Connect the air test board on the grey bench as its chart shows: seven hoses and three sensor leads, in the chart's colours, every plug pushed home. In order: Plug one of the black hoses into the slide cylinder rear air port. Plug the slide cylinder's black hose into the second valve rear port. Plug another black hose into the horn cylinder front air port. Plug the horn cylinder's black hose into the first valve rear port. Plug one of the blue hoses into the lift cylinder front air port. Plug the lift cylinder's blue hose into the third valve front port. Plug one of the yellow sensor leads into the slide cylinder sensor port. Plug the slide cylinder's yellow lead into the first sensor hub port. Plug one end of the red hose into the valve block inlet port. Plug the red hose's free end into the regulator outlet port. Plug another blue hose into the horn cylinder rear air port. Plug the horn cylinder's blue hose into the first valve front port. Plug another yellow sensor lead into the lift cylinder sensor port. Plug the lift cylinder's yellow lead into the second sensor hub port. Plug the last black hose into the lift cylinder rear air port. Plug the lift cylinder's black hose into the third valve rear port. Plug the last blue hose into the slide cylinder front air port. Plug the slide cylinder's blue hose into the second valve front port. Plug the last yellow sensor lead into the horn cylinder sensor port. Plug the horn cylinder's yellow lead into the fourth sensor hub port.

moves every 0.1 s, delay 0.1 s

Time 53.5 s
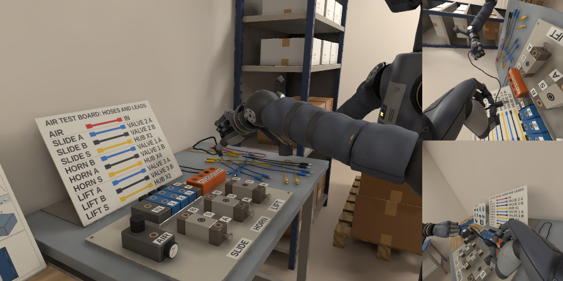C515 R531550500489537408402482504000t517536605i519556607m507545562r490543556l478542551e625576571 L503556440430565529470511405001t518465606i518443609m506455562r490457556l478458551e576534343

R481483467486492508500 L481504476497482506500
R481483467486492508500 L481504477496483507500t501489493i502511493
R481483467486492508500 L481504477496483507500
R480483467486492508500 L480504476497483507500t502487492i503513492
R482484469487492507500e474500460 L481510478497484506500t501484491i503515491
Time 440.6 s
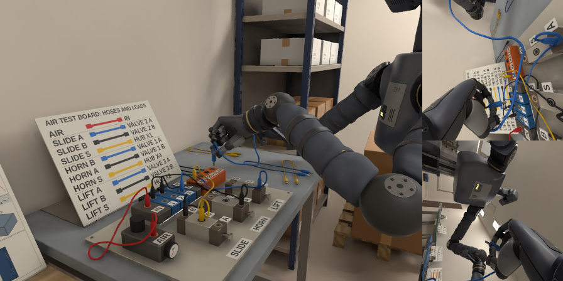C515 R550550495492506401576435490000t518536605i519556608m507545563r490542556l478542551e607576559 L500562444424564486520502402000t518465606i518444609m507455563r490458556l478459551e570554358

L498535498499497501500
L500532499
L501527500
R500499500 L500516500
L500506500
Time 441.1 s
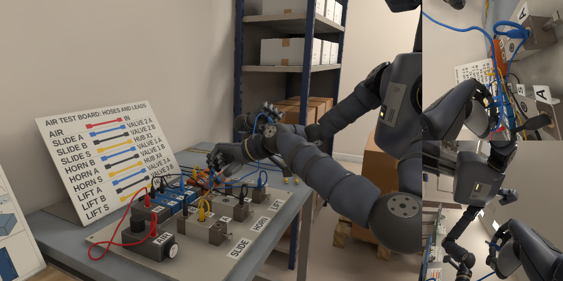C515 R550550495492506400576435490000t518536605i519556608m507545563r490542556l478542551e607576559 L499579443424563481525501403000t518465606i518444609m507455563r490458556l478459551e575562359

Rt503517491i505480485r499501500
hold
hold
hold
L500503500499500501500
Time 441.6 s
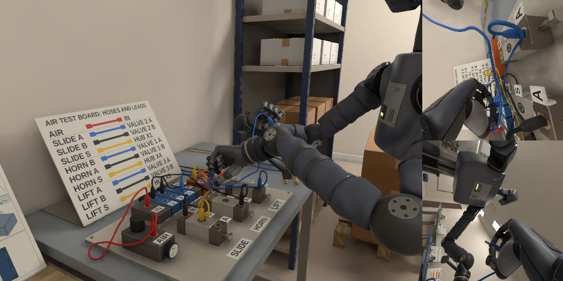C515 R550550495492506400576435490000t518536605i519556607m507545563r490543556l478542551e607576559 L499580443424563482525501403000t518465606i518444609m507455563r490458556l478459551e576563359

L500507499
L501509499
L500508499
L500505500
hold
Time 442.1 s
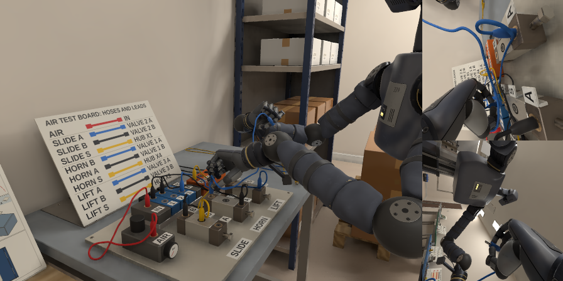C515 R550550495492506400576435490000t518536605i519556607m507545563r490543556l478542551e607576559 L499583443423561481525501403000t518464606i518444609m507455563r490458556l478459551e577564359

hold
hold
L500505499
L500508499
L500510498
L500511498
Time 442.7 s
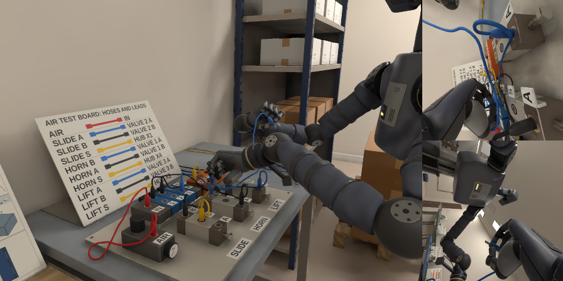C515 R550550495492506400576435490000t518536605i519556607m507545563r490543556l478542551e607576559 L499584443423561481525501403000t518464606i518444609m507455563r490458556l478459551e577564359

L500512498
L500514497
L500516496
L500517496
L500514496
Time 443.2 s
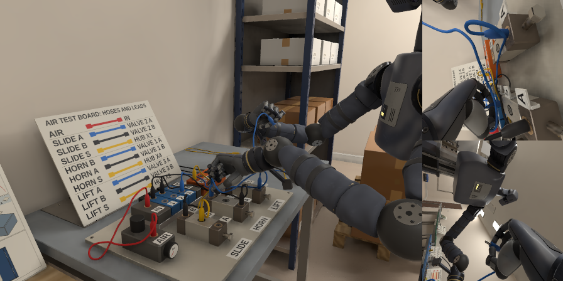C515 R550550495492506400576436490000t518536605i519556607m507545563r490543556l478542551e607576559 L499586442423561482524502403000t516464606i518443609m507455563r490458556l478459551e578565359

hold
hold
L500507498
L500501499
R499500499 L500498500
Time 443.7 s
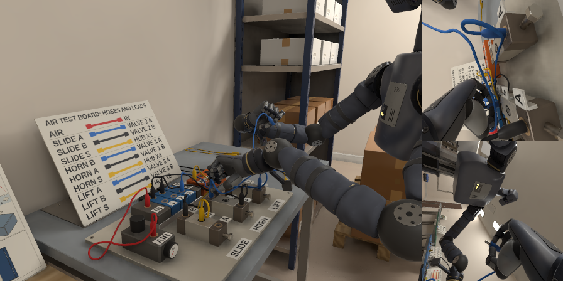C515 R550550495492506400576436490000t518536605i519556607m507545563r490543556l478542551e607576559 L499586442423561482524502403000t516464605i518443609m507455563r490458556l478459551e578565359

L500496501
hold
hold
L501497500
hold
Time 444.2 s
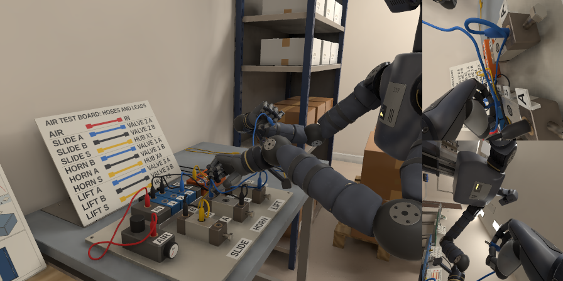C515 R550550495492506400576435490000t518536605i519556607m507545563r490543556l478542551e607576559 L498586443424562481525501403000t518464606i518444609m507455563r490458556l478459551e578565359

hold
hold
L501499500
Rt502517492i505480484 L501501500i505522484r500499500l500499500
Lt501485492i503515489m500501503r500500501l500500501
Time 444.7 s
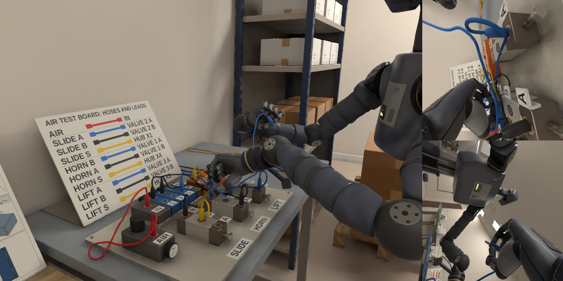C515 R550550495492506400576435490000t518536605i519556607m507545563r490543556l478542551e607576559 L498585442424562481525501403000t518464606i518444609m507455563r490458556l478459551e578565359

Lt500497497i501502495m500502507r500501503l501501503
Lt499506500i499492498m500501507r500502508l501502507
Lt499508501i498491499m500501508r500501505l500501504
Lt499508502i498491500m500500503l500501502
Lt500506501i499496500m500500502r500500502l500500502
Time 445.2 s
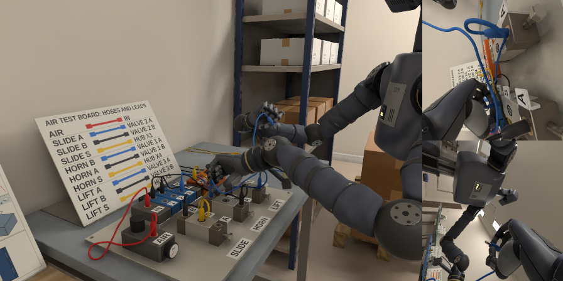C515 R550550495492506401576435490000t518535606i519556607m507545563r490543556l478542551e607576559 L499586443424562481525501403006t517468606i518438607m507457570r490459563l479460557e578565359

Li500500501m500500502
L501500500500500499500i500501500l500500502
L504499501501500495500i500501500r500500502l500500501
L507497502503500490500t501500500
L508495502503500487500t500499500
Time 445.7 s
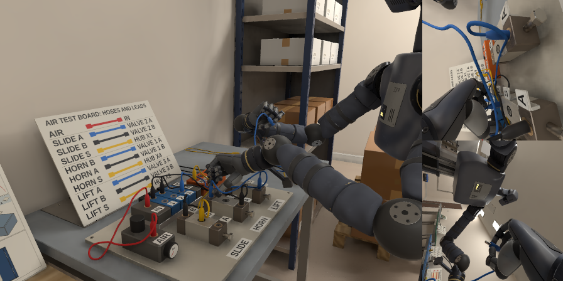C515 R550550495492506400576435490000t518535606i519556607m507545563r490543556l478542551e607576559 L500586443426564481525500403013t517474607i517434608m507457574r490459565l478460559e577564359

L509494502504500486500l501501501
L510491504504500484500t500499500
L511486506504500484500t500501500i500499500
L512477509505501483500
L513471512506503483500
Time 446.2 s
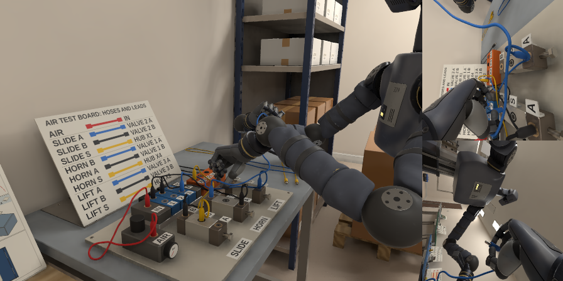C515 R550550495492506400576435490000t518535606i519556607m507545563r490543556l478542551e607576559 L506582445446583487525500403012t517472607i517434608m507457574r490459566l479461560e572559360

L513474511507508488500
L512482509508513493500
L509487507509516496500t500499500
L508490506509517498500
L508491507509517498500
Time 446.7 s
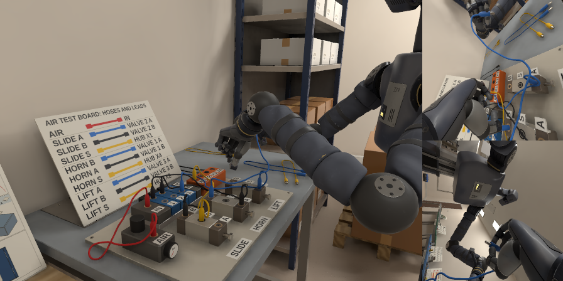C515 R550550495492506400576435490000t517535606i519556607m507545563r490543556l478542551e607576559 L513570451463593506507510401013t517473607i517434608m507457574r490459566l479461560e568555361

L508492507509516498500
L508492507509516498500
L507492507509517498500
L507492507509517498500
L507491507508517498500
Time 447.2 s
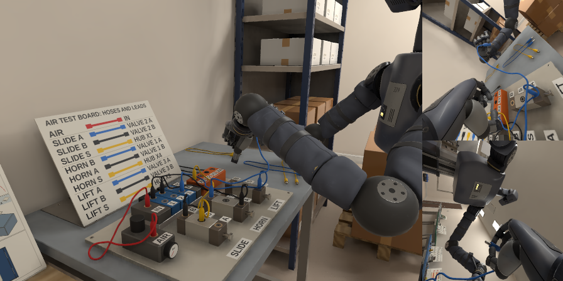C515 R550550495492506401576435490000t517535606i519556607m507545563r490543556l478542551e607576559 L518565456473591533476527407012t517473607i517434608m507457574r490459566l479461560e568557362

L508492507508517498500
L508491508509516498500
L507492508509516498500
L507492508509517499500
L508492508508517499500
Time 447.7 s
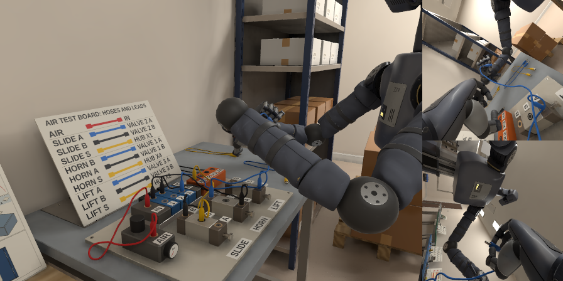C515 R550550495492506401576435490000t517535606i519556607m507545563r490543556l478542551e607576559 L522560461490584554450542425012t517473607i517434608m507457574r490459566l479461560e565560370

L509493509508516498500
L509493511509516498500
L510493511509517498500
L511493512508517498500
L512494513508517498500
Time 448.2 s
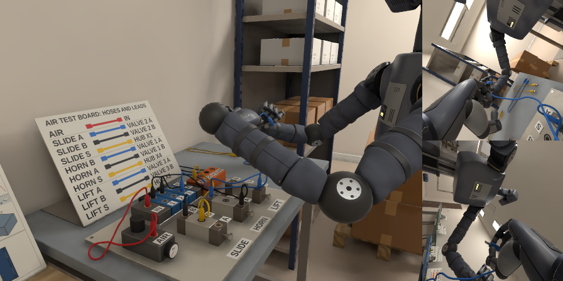C515 R550550495492506401576435490000t517535606i519556607m507545563r490543556l478542551e607576559 L528556467512573567431555453012t517473607i517434608m507457574r490459566l479461560e561561382

L512494513508516499500
L512494513508516499500
L512494513509517498500
L511494514509517498500e493494527
L512494517508516498500e492491527
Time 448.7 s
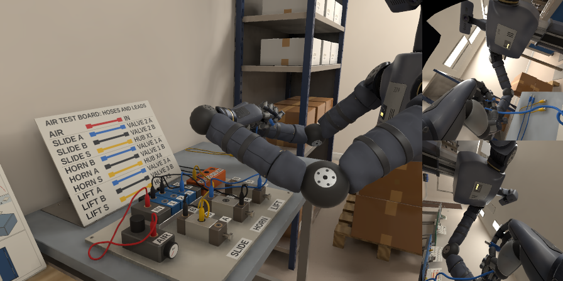C515 R550550495492506401576435490000t517535606i519556607m507545563r490543556l478542551e607576559 L536552474537561571423562486012t517473607i517434608m507457574r490459566l479461560e557561397

L512494522507515499500e491486526
L510496529505510499500e491483522
L506498531e493486519
L503500519
L501500506
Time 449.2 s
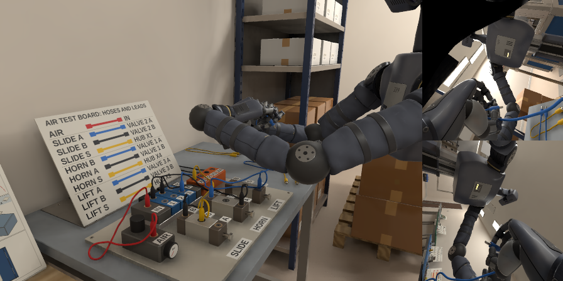C515 R550550495492506400576435490000t517535606i519556607m507545563r490543556l478542551e607576559 L542549487553552567424565510012t517473607i517434608m507457574r490459566l479461560e552554410

hold
hold
L508499506501500504500
L516498513502500507500
L518497518501500507500
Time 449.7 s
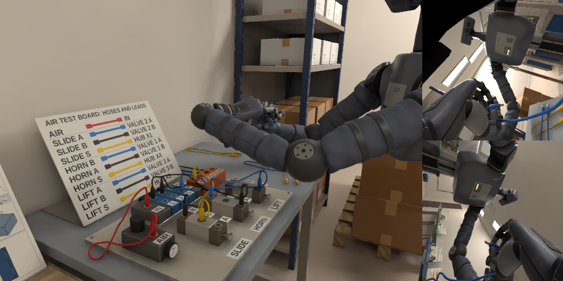C515 R550550495492506400576435490000t517535606i519556607m507545563r490543556l478542551e607576559 L543549489552553567423563510012t517473607i517434608m507457574r490459566l479461560e553554411

L515498520501499505500
Rt503517492i505480483 L509499519
L503500515
L501499509
hold
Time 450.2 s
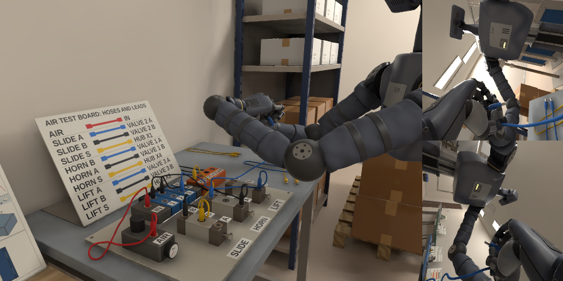C515 R550550495492506400576435490000t517535606i519555607m507545563r490543556l478542551e607576559 L549548499547555569418557511012t517473607i517434607m507457574r490459566l479461560e553555415

hold
hold
hold
Lt500500499
hold
hold
Li499499501
hold
hold
hold
Lt499500501
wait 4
Li499499501
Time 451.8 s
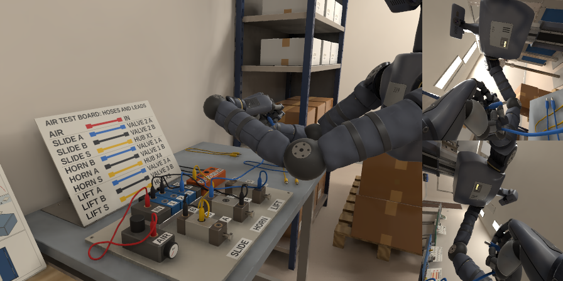C515 R550550495492506400576436490000t517535606i519555607m507545563r490543556l478542551e607576559 L550548500547555569418557511013t517473607i517434608m507457574r490459566l479461560e553555416

hold
hold
Lt501500500
Lt501500499
hold
hold
hold
hold
Li500498500
hold
Lt499499501
hold
hold
hold
Li500499501
hold
hold
Li499500501
Lt500500499
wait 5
L501501501t500496500i500504500
Li501505500
L500500501t501496501i501505500
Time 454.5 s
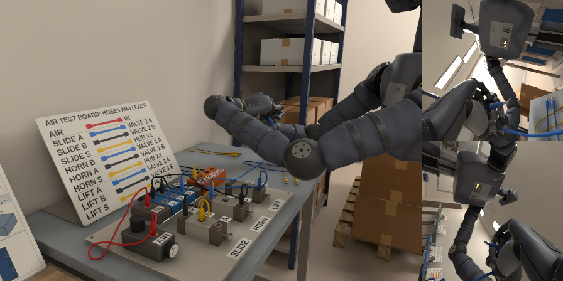C515 R550550495492506400576436490000t518535606i519555607m507545563r490543556l478542551e607576559 L550548500547555569418557511012t517472606i517434608m507457574r490459566l479461560e553555416

L500500501i501505500
Lt500498500i500505500
Lt499498500i500505500
Lt500497500i501505500
Lt500502500i501505500
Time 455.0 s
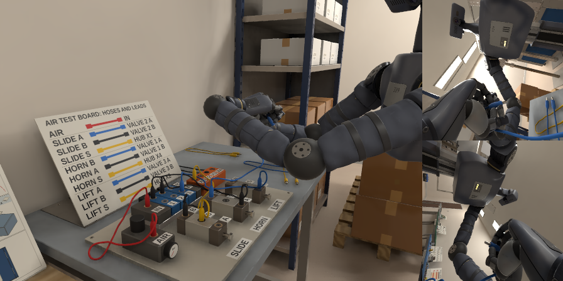C515 R550550495492506400576435490000t518535606i519555607m507545563r490543556l478542551e607576559 L550548500547555569418557510003t518468607i518442608m507457574r490459566l479461560e553555416

Lt501496498i501505498
Lt501487493i502512492m500500498r500500497l500500498
Lt502479488i504518486m500500497l500500497
Lt502478487i503520485m500500497l501500497
Rt503514494i504485488 Li503520485m500500497r500500497l501499497
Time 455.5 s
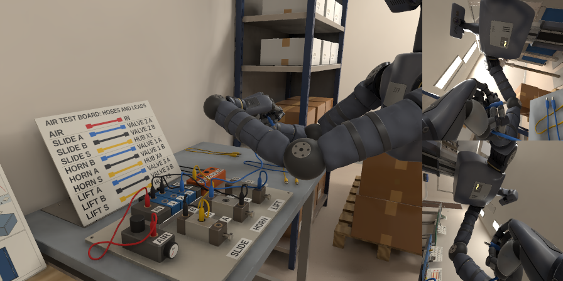C515 R550550495492506401576436490000t517535606i519555607m507545563r490543556l478542551e607576559 L550548500547555569418557510000t518466606i520445609m507457573r490459564l479461558e553555416

Rt501505498i501494496 Lm500500497
Rt500499500i500501500 Lt503478487m500500497r500500497l500500498
Rt500498500i500502500 Li505521485m500500497r500500497l500500498
Rt500497501i500503500
Rt500496500i500503499 Lm500500497r500499497l500499498
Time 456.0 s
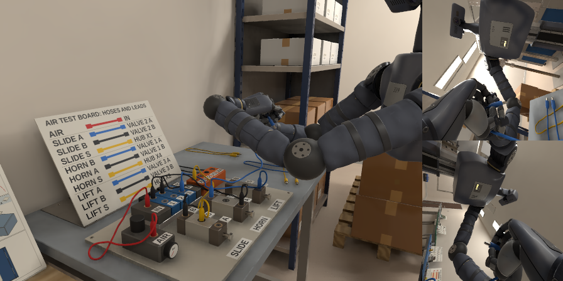C515 R550550495492506401576436490003t517533606i519557608m507545563r490543556l478542551e607576559 L550548500547555569418557510000t517465606i518444609m507457568r490460560l479461554e553555416

Rt500494500i499508500m500499505r500498503l501498503
Ri499509500m500499506r501497504l500499503 Lt504478486i505521484m500500497l500499498
Rt500499500i499507501m500500506r500499505l500499504 Lm500499498r499499498
Ri499501501m500500506r500499503l500499503
R500500502t500499500i499501501m500500506l501498504
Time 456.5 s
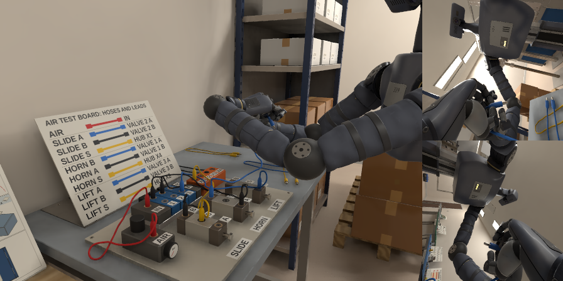C515 R550550495492506400576435490013t517527606i518566607m507544568r490541560l478541554e607576559 L550548500547555569418557510000t516465607i518445609m507456564r490458557l479459552e553555416

R500500511r500500502l501498503 Lm500499499r500499499l500499499
R500500521i500502500r500500502l501499504
R497503524i500501500r500500502l500500502
R495505521r500500502
R497503512r500500502l500500501
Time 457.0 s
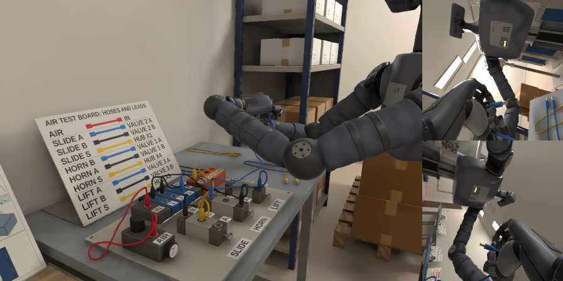C515 R549550503492506401576435490015t517526606i517568608m507544574r490540563l479539559e608575561 L550548500547555569418557511000t516465607i519445609m507455563r490457556l478458550e553555416

Rr500500502
R500500500
hold
hold
hold
hold
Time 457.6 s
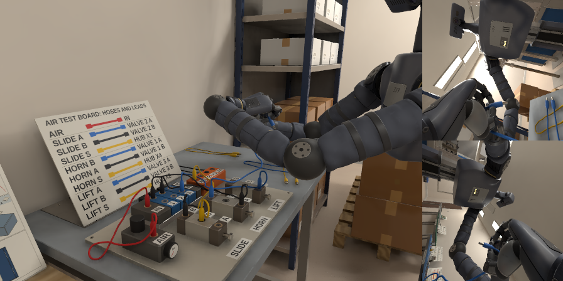C515 R549551506492506400576435490015t517526606i517568608m507544574r490540566l478539560e607574562 L550548500547555569418557510000t516465607i519445609m507455563r490457556l478458550e553555416

hold
hold
hold
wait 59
R499501515e500494507 L493501493499495502500
R497502530500501500500e501490512 L485502486498489503500
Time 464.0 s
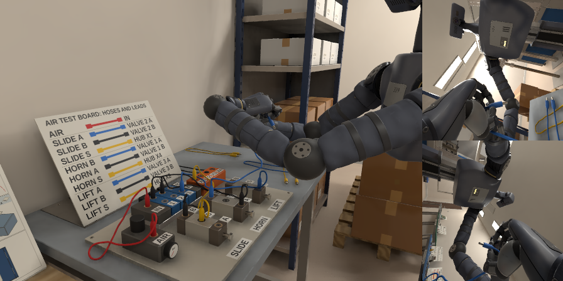C515 R549551506492506400576435490015t517526606i517568608m507544574r490540566l478539560e607574562 L549548500546556569418556510000t516465607i519445609m507455563r490457556l478458550e553555416

R495506534505503497500 L479502480497485504500
R493510531510506494500 L476502478497484505500e500499464
R493510526512508492500 L475502477496483505500
R494509522513508491500 L476502478496482505500
R495508521513508491500 L476502478497482505500
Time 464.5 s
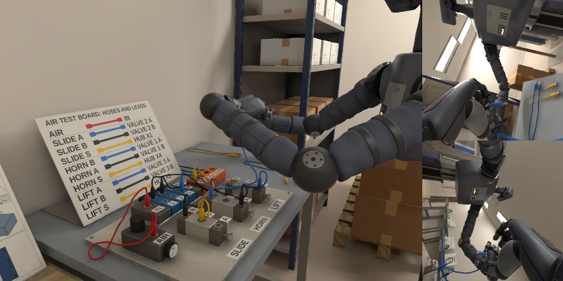C515 R545556523484521404567431473015t517526606i517568608m507544574r490540566l478539560e610568570 L536550489519563575415549481000t516465607i519445609m507455563r490457556l478458550e553555399

R495508521513508491500 L475502478497482505500
R494509521514509491500 L475502478496482505500
R494510521514509491500 L476503478496483505500
R494509521514508491500 L476503479497483505500
R494509520513508491500e506484513 L475503479497482505500e508495474
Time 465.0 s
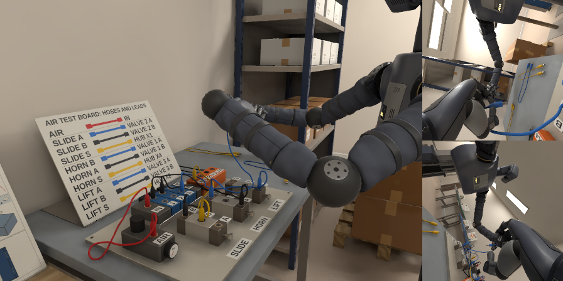C515 R542563536475548416548431446015t517526606i517568608m507544574r490540566l478539560e614562578 L521552477488569572423538450000t516465607i519445609m507455563r490457556l478458550e556555383

R494509520513509491500 L475503479496482504500
R494509520514509491500 L476502479496482505500
R494509520514509491500 L476503480497482505500
R493509520513509491500 L475503479497482505500
R493510520513508491500 L475503479496482505500
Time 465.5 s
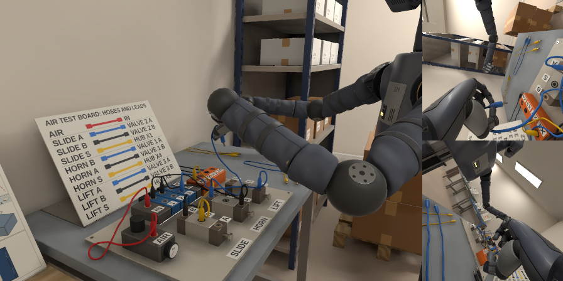C515 R538568548474572436526441423015t517526606i517568608m507544574r490540566l478539560e617554584 L505554465459570558442528424000t516465607i519445609m507455563r490457556l478458550e561552371

R493509520514508492500 L475503480496483505500
R493509520514508491500 L475503480496483505500
R493509520514509491500 L475503480496482505500
R493510519514509491500 L474503481496482505500
R493510520513508491500 L474504481497482505500
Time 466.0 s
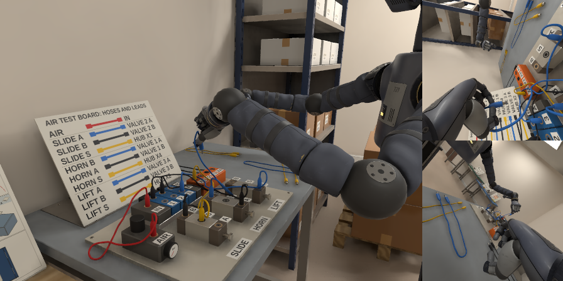C515 R534575560480590461503461408015t517526606i517568608m507544574r490540566l478539560e615548586 L490555453436569534469517407000t516465607i519445609m507455563r490457556l478458550e564550363

R492510520513508492500 L474504480497482505500
R492510519514509492500 L474504480496482505500
R493510519514509491500 L474504481496482506500
R493512519513508491500 L475506482496483505500
R493518517512507492500 L478517485496485504500
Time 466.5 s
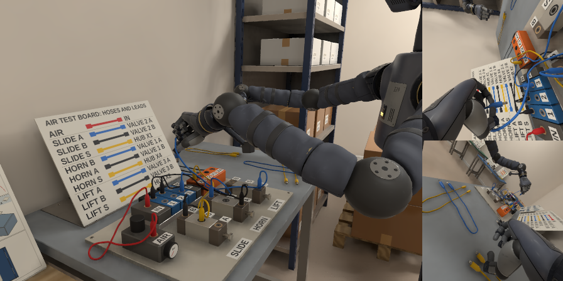C515 R531581572492599487483486403015t517526606i517568608m507544574r490540566l478539560e611543586 L475558441423564505501510400000t516465607i519445609m507455563r490457556l478458550e565548361

R494525515511506493500 L482528488497488504500
R496529508507504496500 L490534492498493502500e505513502
R499528502e498506497 L497535496499497501500e506512501
R501517500 L500532499e506512501
L501527501
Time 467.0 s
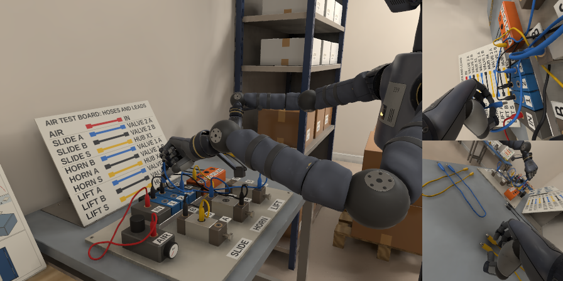C515 R529595578501600500475500403015t517526606i517568608m507544574r490540566l478539560e607544583 L468573436421560491516506401000t516465607i519445609m507455563r490457556l478458550e566554363

R500500500 L501516500
L500506500
hold
hold
R501509500500501500500 L501503498501500501500
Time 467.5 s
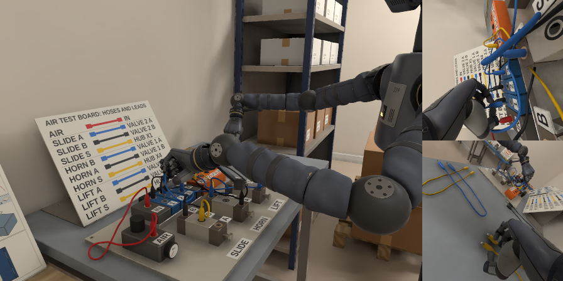C515 R529595578500600500475500403015t517526606i517568608m507544574r490540566l478539560e607544583 L468579436421560491516506401000t516465607i519445609m507455563r490457556l478458550e567557364

R501517500500503500500 L501506497503500501500
R502516502 L501508498
R502511506500501501500 L501508499
R503509508
R503508508 L500502499
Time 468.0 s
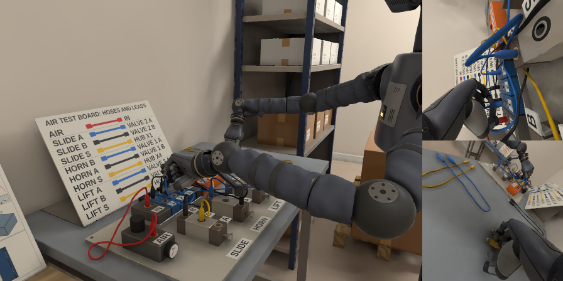C515 R530602579499600500472500404015t517526606i517568608m507544574r490540566l478539560e607547582 L469582436420559493516509402000t516465607i518444609m507455563r490457556l478458550e569558363

R502507506i500499500
hold
hold
hold
R501500500i500501500 L500504499
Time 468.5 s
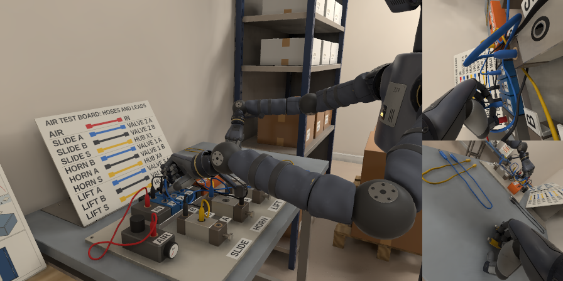C515 R530604581499600500472500404014t517526606i517567607m507544574r490540566l478539560e607547582 L468583436420560493516509402000t516465607i518444609m507455563r490457556l478458550e569558363

R502501499t500504500i500496500 L500507499
Rt500505500 L500510498
R500500500500499499500i500496501 L500512498
Rt500503500i500495501 L500513497
R499501500500500500500 L500515496
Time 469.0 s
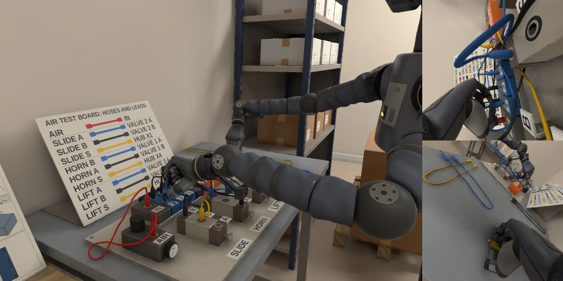C515 R531604581500600500473500404008t517530607i518563608m507544574r490540566l478539560e608547582 L468584436419559493516510402000t515465606i518444609m507455563r490457556l478458550e569559363

R499501500t500502500i500495500 L500517495
Rt501502500i501495500 L500519495
Rt501503500i501495500
Rt500502500i500499500
R498501499t500506496i501493496m500500499r500500499l501501499
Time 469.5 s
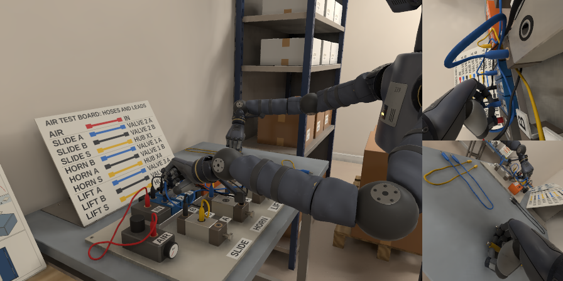C515 R531603581500600500472500404002t518533607i519557608m507544574r490540566l478539560e608547582 L468585436419558494515511402000t514464605i518443609m507455563r490457556l478458550e570560363

Rt501514491i502487491m500500497r500500497l501500497
Rt502519487i504481486
Rt502518489i503483488m500500497r500500497l501500497
R498500498t503519490i502481488m500500497r500500497l501501497
R497500498m500500497
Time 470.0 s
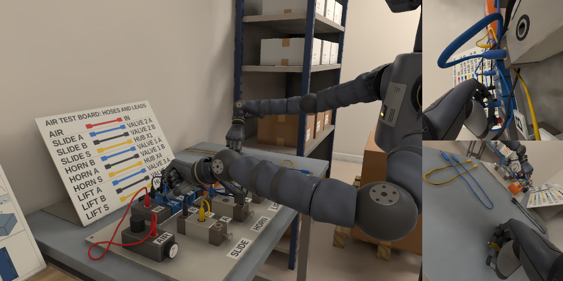C515 R531604581500600500472500404000t517536604i519556607m507544571r490540562l479539556e608547582 L468586436419559493515510402000t514463605i518443609m507455563r490457556l478458550e570560363

Ri504481487m500500497r500500497l500500498
Rm500500497r500501497l500500498
hold
Rm500500497r500501498l500501498
L500510496
L500505497
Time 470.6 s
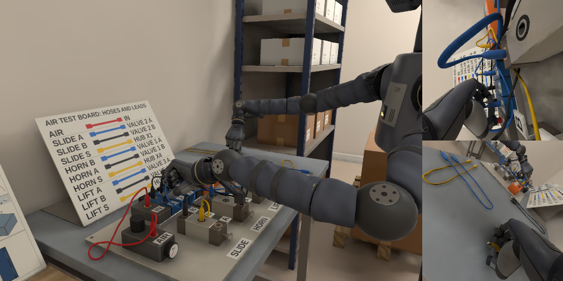C515 R531604581500600500472500404000t517536605i519556608m507544566r490541558l479540553e607547582 L468586436419559493515510402000t514463605i518443609m507455563r490457556l478458550e570560364

Rm500501498r500501499l500501499 L500501498
L500498500
R499501499 L500496500
Rr499501499l500501499
L501497500
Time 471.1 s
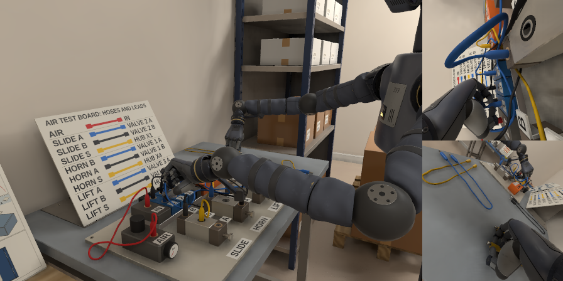C515 R530604581500600500473500404000t517536605i519556608m507545563r490542557l478541551e607547582 L468586436420560492516509402000t516464606i518444609m507455563r490457556l478458550e569559364

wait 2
L501499500
L501501500
Lt504485492i504516489m500501503r500501502l500501501
Lt503497498i501502496m500502507r500501504l501501503
Lt502506500i499492498m500501507r500502508l501503506
